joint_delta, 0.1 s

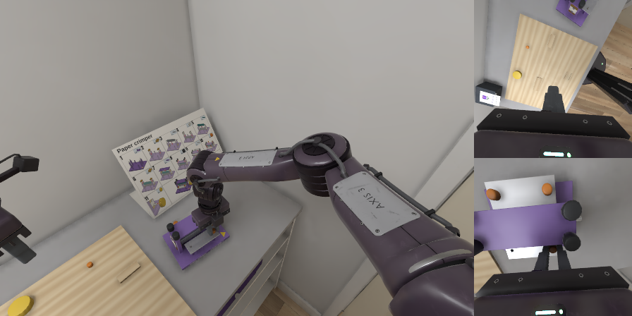R joints 84 12 -113 62 -65 5 122, 559 -87 74, 0 0 -100, 34 -94 0, 15. L joints 140 51 -130 112 -80 28 98, 442 268 350, -1 0 -100, -71 -70 1, 0. Torso joints 874. Base. Camera 137 -26 735, 73 -25 -64, -32 -95 0

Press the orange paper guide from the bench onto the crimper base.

R496497498492503502497493 L499499500498500501499501 B500500500
